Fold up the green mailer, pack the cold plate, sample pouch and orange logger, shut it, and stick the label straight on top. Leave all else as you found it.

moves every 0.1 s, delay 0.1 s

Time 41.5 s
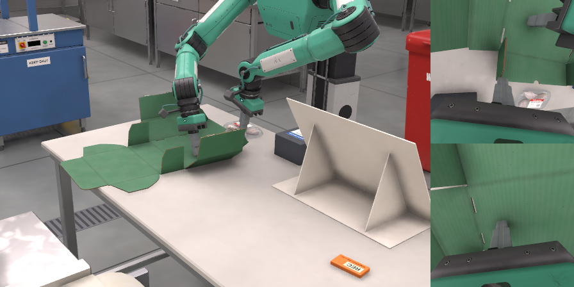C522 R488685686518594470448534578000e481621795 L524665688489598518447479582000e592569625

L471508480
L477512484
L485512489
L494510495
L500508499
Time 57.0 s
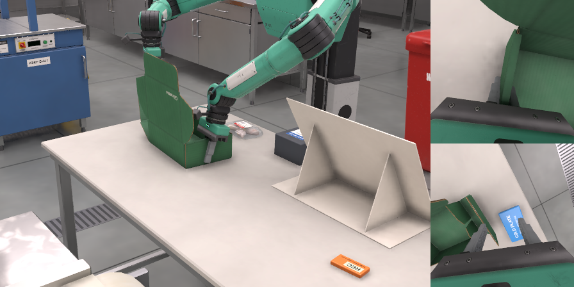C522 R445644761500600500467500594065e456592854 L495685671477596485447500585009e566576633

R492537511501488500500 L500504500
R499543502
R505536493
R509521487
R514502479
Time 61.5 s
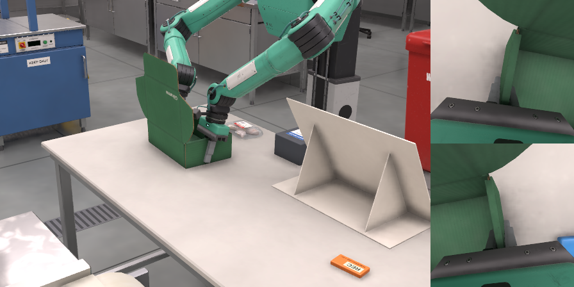C522 R460683726474595484448500585009e464612825 L495685671477596485447500585009e565576633

R501514502
R501508502
R501506501
hold
R501506501
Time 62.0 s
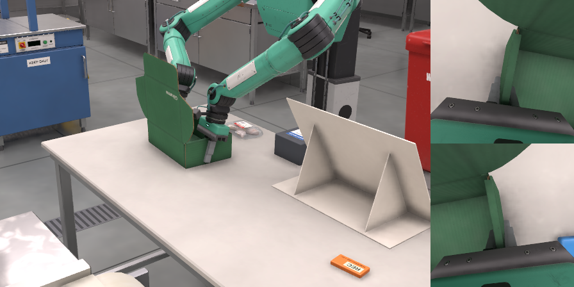C522 R460683726474595484448500585008e464612825 L495685671477596485447500585009e566576633

hold
R501505501
R501498501
R501492501
R501491501
R501493501
hold
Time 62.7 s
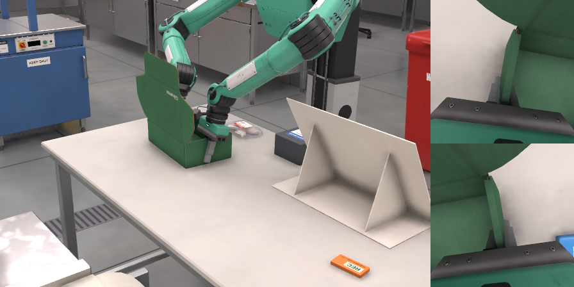C522 R460682726474596486448498585008e463611825 L495685671476596486447499585009e566576633

hold
hold
R500500500
R500503500
R500506501
R501509501
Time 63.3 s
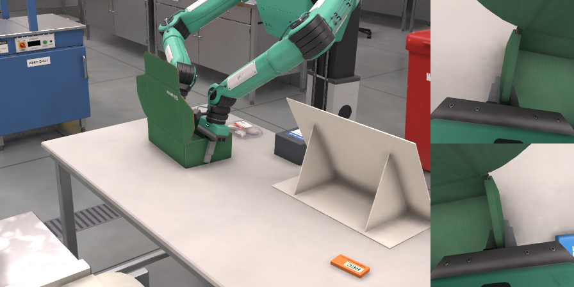C522 R460682726474596486448499585008e464611825 L495685671476596486447499585009e566576633

R501512501
R501514501
R501519501
R501523501
R501524501
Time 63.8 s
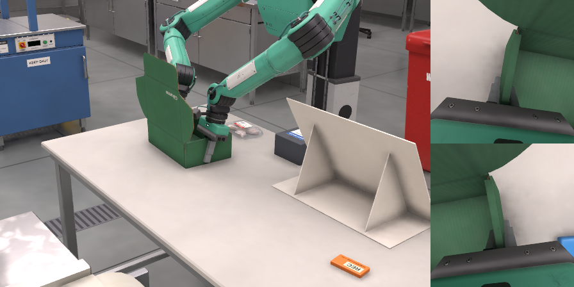C522 R460683726475596485448500585008e464612825 L495685671477596485447500585009e565576633

R501521501500499500500
R501513501
R501506501
R501504501e503505502
hold
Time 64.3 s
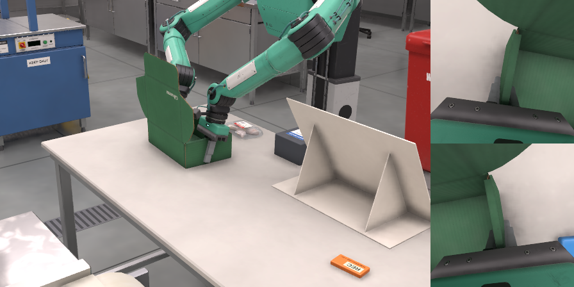C522 R460684726475596485448500585009e464612825 L495685671477596485447500585009e566576633

hold
R501499500500500500500 L501499500500500500500
hold
hold
hold
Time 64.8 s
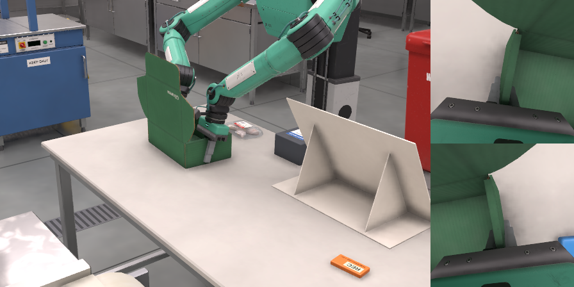C522 R460684726476596485448500585009e464613825 L495685671478596486447500585009e566576633

hold
R501500501500500500536 L500500501499500501536
R500502501 L500503500499500502500
R500505502500499500500 L500505500
hold
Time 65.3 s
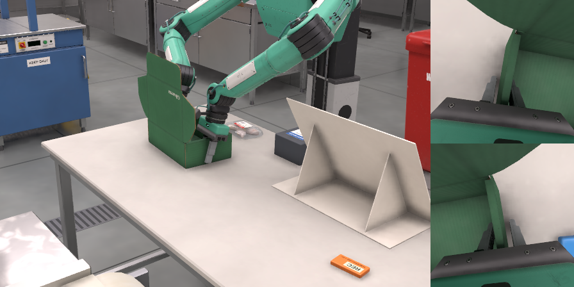C522 R461684726476596485448500585041e464613825 L495685671476596485447500585035e566576633

L501505500499500501500
R499504502500500501500
R500500502 L501501500
R503489503500500500500 L504489501500500500500
R506474505501500498500 L507475503501500499500
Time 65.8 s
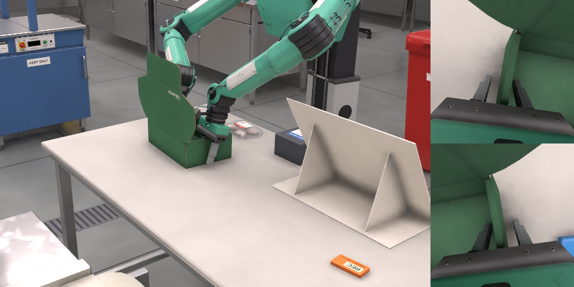C522 R461684726476596485448500585045e464613825 L495684671476596485447500585045e566576633

R508460506503500495500 L509460506502501496500e506475494
R510454508504500493500 L511453507504501494500e506468494
R511451509505500492500 L511450507505500492500
R509456508505500492500 L511456506505500491500
R505475505504500495500 L507474504
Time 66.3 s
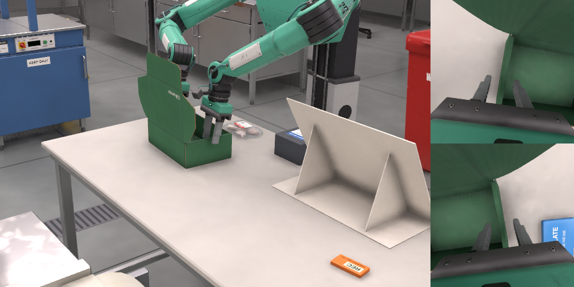C522 R465664729485598490447500585045e459605827 L500665673484598491447500585045e571563629

R502492502
hold
hold
B500502500
B498509498
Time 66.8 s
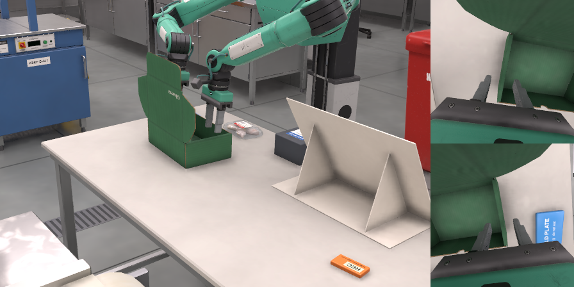C522 R466658730489599494447500585045e458602826 L501659674489599493448500585045e573560629

B495521494
R503499499500500500500 B491534491
B489546488
B487554486
B486559484
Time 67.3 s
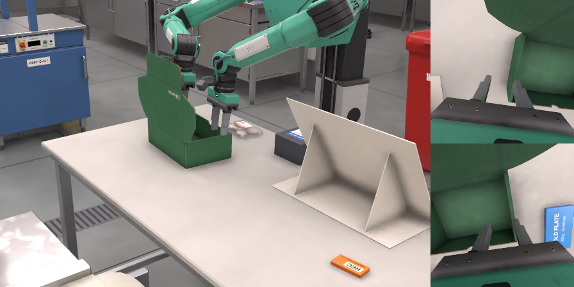C522 R473658724490599494449500586045e468602819 L507659666489599493450500586045e578560619

B485562483
B485560484
L500499501 B486555485
B489548487
R499500503 B491539490
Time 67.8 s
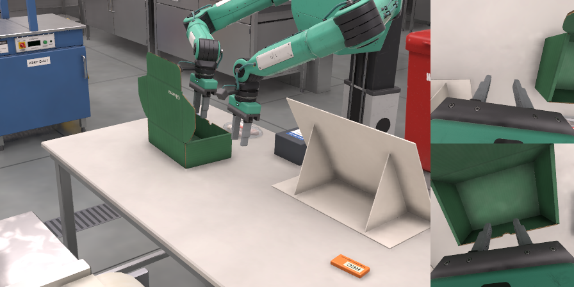C522 R491658705489599495455500589045e491602802 L522659646489599495455500589045e589560595

B494526493
B497512497
hold
hold
hold
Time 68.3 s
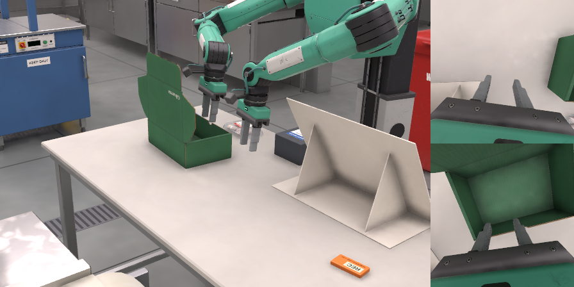C522 R497658698489599495457500590045e499602795 L526659638489599495457500590045e592560586

hold
hold
hold
hold
hold
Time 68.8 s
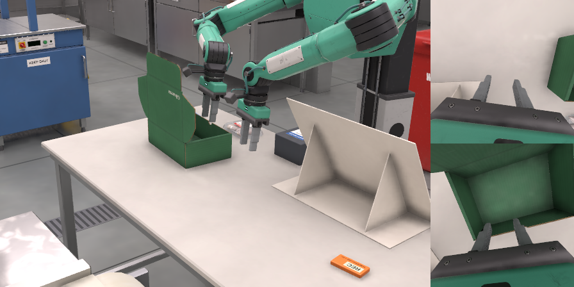C522 R497658698489599495457500590045e499602794 L526659638489599495457500590045e593560586

R494499522500500499540
R487498541501499499540
R483498552501499498540
R483498551501499498540
R484499550501499498525
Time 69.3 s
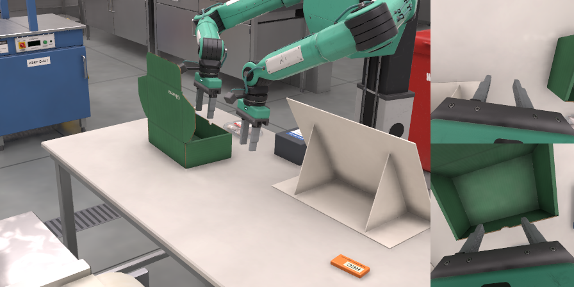C522 R493657712491599496456500590085e499599808 L526659639489599495457500590045e592560586

R484499550501499498500
R485499550501500498500
R485499550501500498500
R485500549501499498500
R484500549501499498500
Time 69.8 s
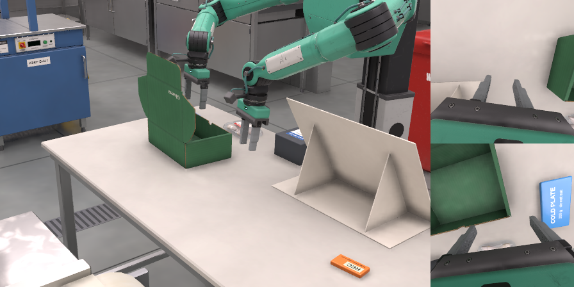C522 R484657738494600497455500589110e503593832 L526659639489599495457500590045e592560586

R483503548502499498500
R482508545
R481516541501499498500
R480522538501499498500
R479527536502500498500
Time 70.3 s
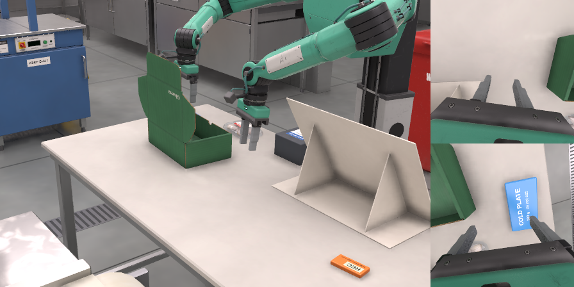C522 R475661763498600498453501588110e511588848 L526659639489599495457500590045e592560586

R480528532
R488518519501499500500
R496506507500499500500
R501499500
hold
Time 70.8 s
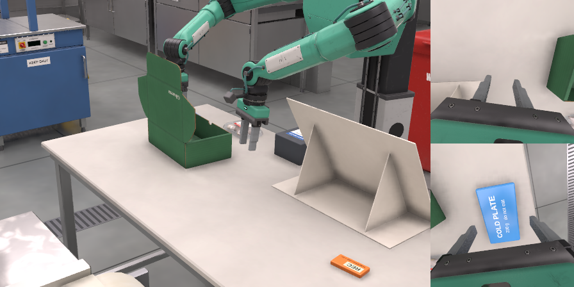C522 R466672776500600500452500588110e514589851 L526659639489599494457500590045e592560586

hold
hold
R501499499
R502498498
hold
hold
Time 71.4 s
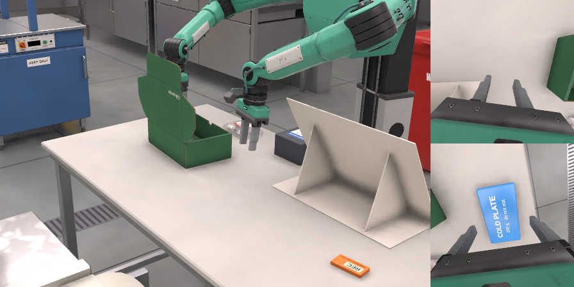C522 R467672775500600500452500588110e514589851 L526659639489599494457500590045e592560586

hold
R503512500
R505524500
R504528501
R502523501
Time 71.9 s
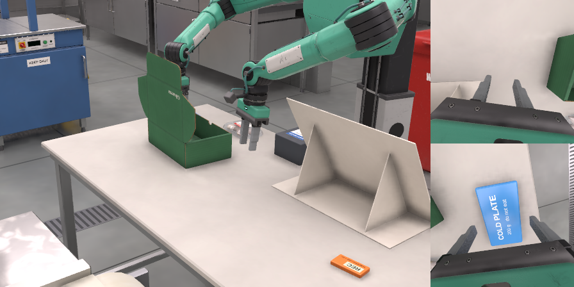C522 R468677775500600500452500588110e514591850 L526659639489599494457500590045e592560586

R501517500
R501511499
R501505500
hold
hold
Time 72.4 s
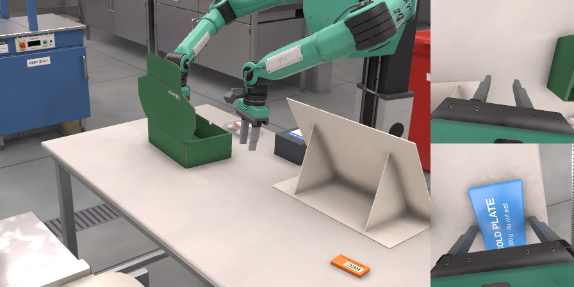C522 R468685775500600500452500588110e514595848 L526659639489599494457500590045e592560586

R501499500500501500460
R501499500500501500460
R501499500500500500460
R501498500500500500490
R501498500500500500490
R501498500500500500490
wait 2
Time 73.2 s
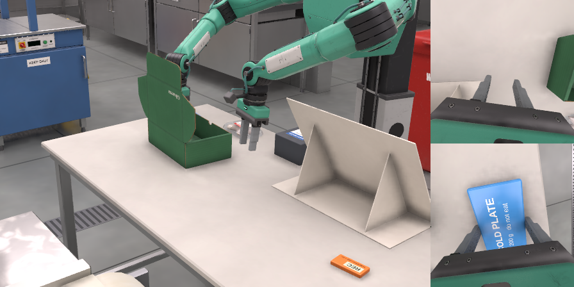C522 R468685775500600500453500588089e514595848 L526659639489599494457500590045e592560586

R501496500
R501482500
R501466498500502501500
R503458489500509501500
R505457478500517500500
R507459468500524500500
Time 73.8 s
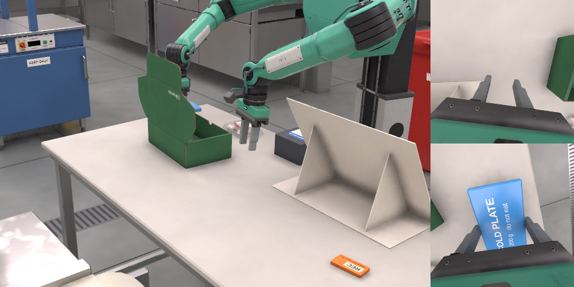C522 R468674773499600500458500591089e514591850 L526659639489599494457500590045e592560586

R508462460500528500500
R510471455500530500500
R511480452500530500500
R513490449500530500500
R513495445499530501500
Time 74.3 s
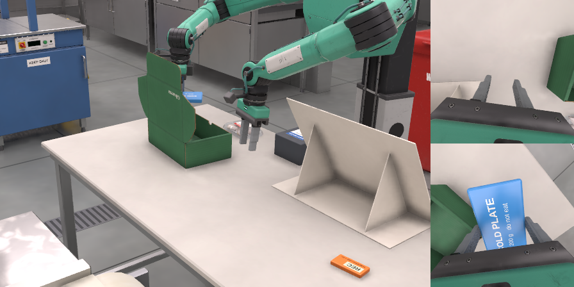C522 R472658752500600500507500600089e506592839 L526659639489599494457500590045e592560586

R514499444499530501500
R514500445499530500500
R515499444499531500500
R514499444500531501500
R514499445500530501500
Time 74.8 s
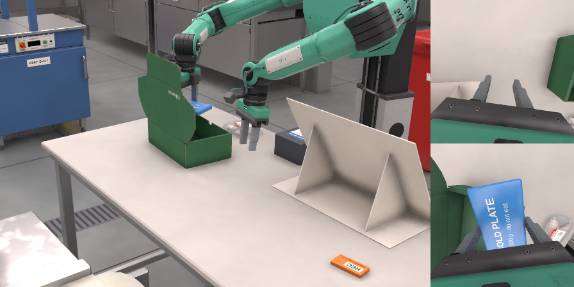C522 R479657723500600500559500581089e501601814 L526659639489599494457500590045e592560586

R513499449499528501500
R509498468499518500500
hold
R500498502
hold
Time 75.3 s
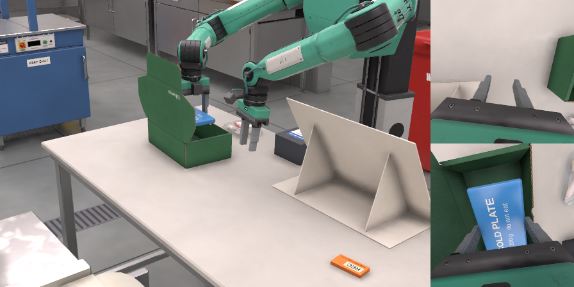C522 R483657702500600500585500552089e500605794 L526659638489599495457500590045e592560586

hold
hold
hold
hold
R500499502
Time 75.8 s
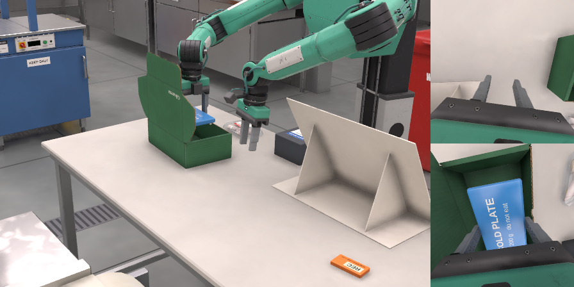C522 R483657702500600500585500552089e500605794 L526659639489599495457500590045e592560586

hold
hold
hold
R498511499
R495525497
R497535498
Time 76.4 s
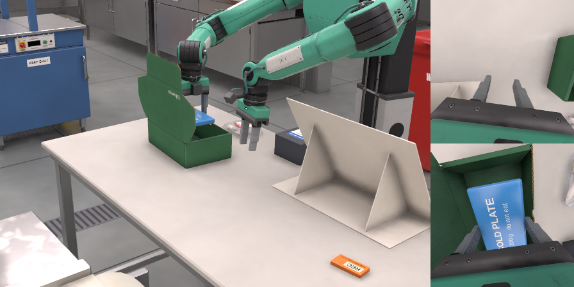C522 R482659702500600500585500552089e501605794 L526659639489599495457500590045e592560586

R499538500
R500540501
R502538501
R502527501
R501515501
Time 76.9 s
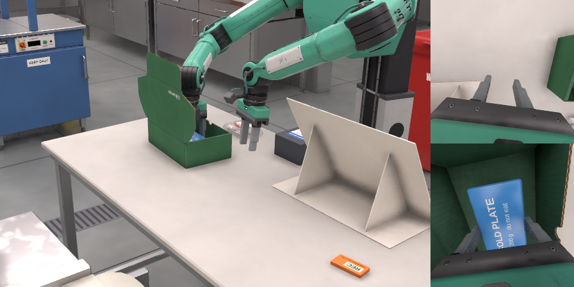C522 R481680701500600500585500552089e505612791 L526659639489599495457500590045e592560586

R500505501
hold
hold
R501499501500500501521
hold
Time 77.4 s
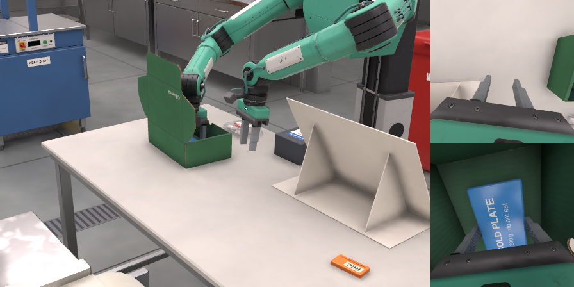C522 R481685701500600500585500552089e506614790 L526659639489599495457500590045e592560586

R501499501500500500500
hold
hold
hold
R500496501
R500478501
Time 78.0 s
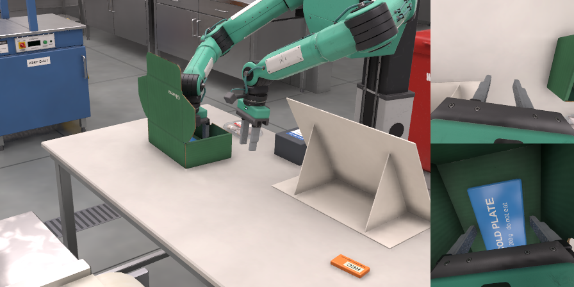C522 R481684701500600500585500552110e506614790 L526659639489599495457500590045e592560586

R500458501
R501446501e490483504
R503447503e491484504
R512459512
R523474523500501500500
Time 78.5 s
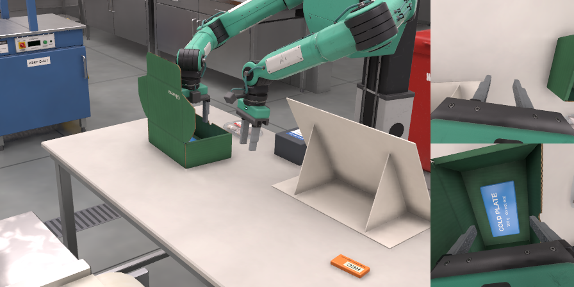C522 R482662702500600500585501553110e502607793 L526659639489599495457500590045e592560586

R532486533
R537493539
R540498541
R541501540
R541505538
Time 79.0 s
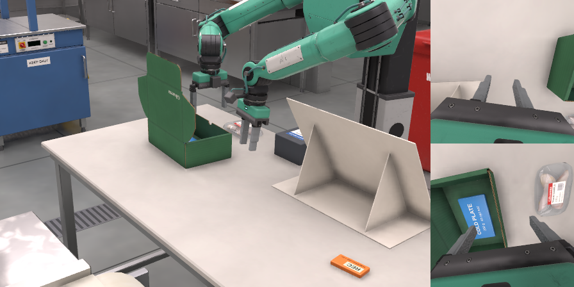C522 R500656720499600500585501552110e503607811 L526659639489599495457500590045e592560586

R540511536500501499500
R540519534
R539524532
R538527530
R535527527
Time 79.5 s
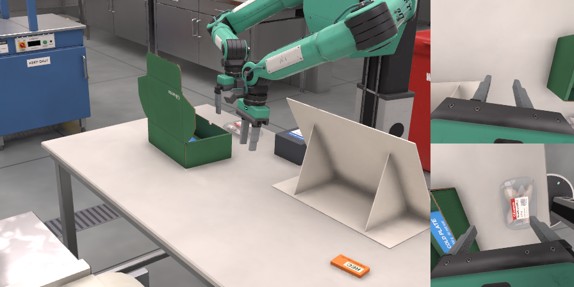C522 R520665738499600500586501551110e511610829 L526659639489599495457500590045e592560586

R523518517
R509506506
hold
hold
R501499501
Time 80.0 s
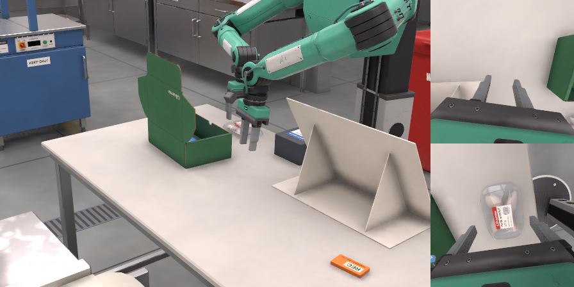C522 R528672743499600500586501551110e516613835 L526659639489599495457500590045e592560586

hold
R502506502500501500500
R502518502
R503525502500501500500
R502525502500501500500
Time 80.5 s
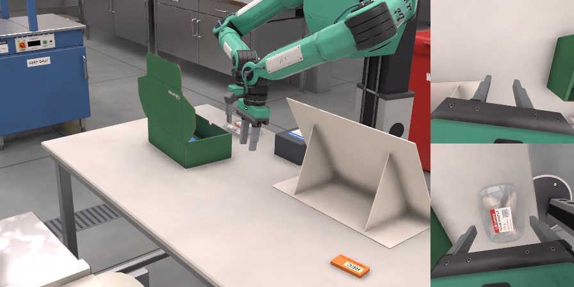C522 R528677744500600500586500550110e517614836 L526659639489599495457500590045e592560586

R501521501
R501515500
R501509500
hold
hold
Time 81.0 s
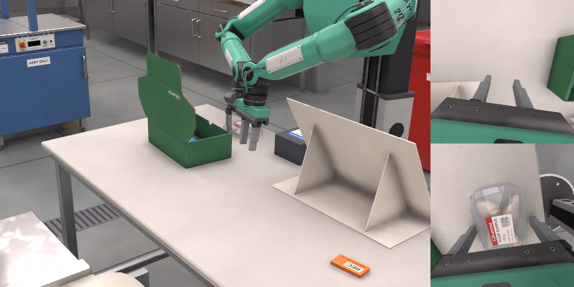C522 R529685744500600500587500549110e520617835 L526659639489599495457500590045e592560586

hold
R501499501500500500493
hold
R501499500500500500493
hold
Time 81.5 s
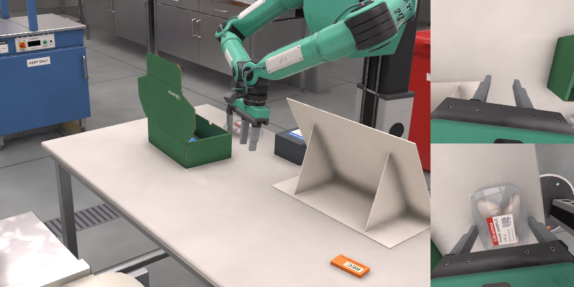C522 R529685744500600500587500549101e520617836 L526659639489599495457500590045e592560586

R501500500500500500493
hold
R501500501500500500493
hold
R500501501500500500493
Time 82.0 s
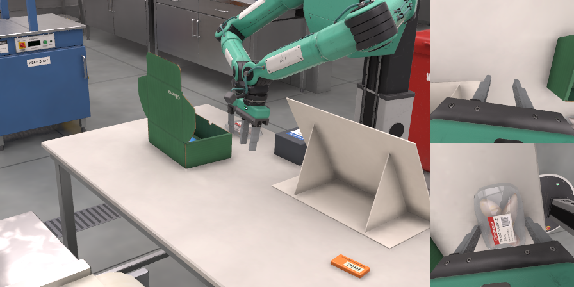C522 R529685744500600500587500549090e520617835 L526659639489599495457500590045e592560586

hold
R501502501500500500493
hold
R501502501500500500493
hold
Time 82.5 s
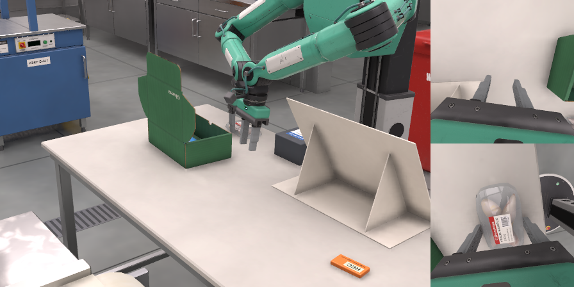C522 R529685744500600500587500550082e520617836 L526659639489599495457500590045e592560586

R501502501500500500493
hold
hold
R500486501
R499471500500500500493
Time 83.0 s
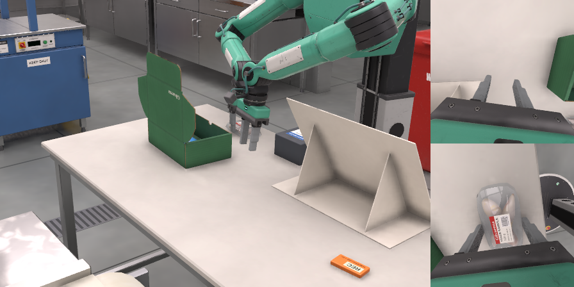C522 R529684744500600500587500550078e520617836 L526659639489599495457500590045e592560586

R491463492500500500504
R483464484501500500493
R474466476
R470470472500499500493
R479481480
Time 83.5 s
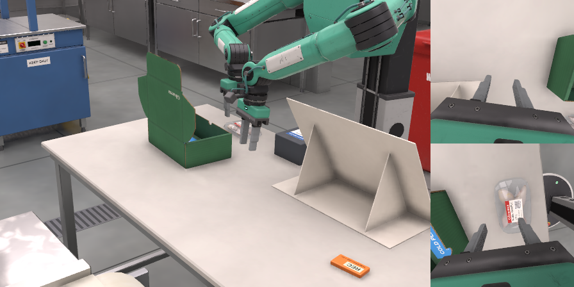C522 R520666736500600500587500550057e513612830 L526659639489599494457500590045e592560586

R493493493500500500493
hold
R501499501500500500493
hold
R500499500500500500493
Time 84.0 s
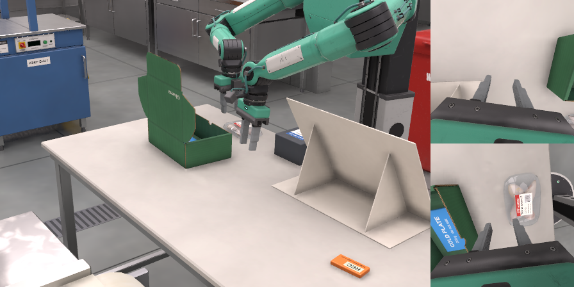C522 R516663733501600500586499550043e510611825 L526659639489599494457500590045e592560586

hold
R501499501500500500493
hold
R501500501500500500493
hold
